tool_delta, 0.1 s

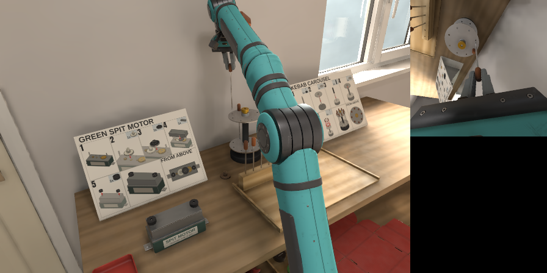R 80 247 1069, 12 95 28, -92 1 38, 14. Base. Camera 651, -4 46 89, 100 8 0

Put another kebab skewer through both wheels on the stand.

R504500514500500500486 B500500500
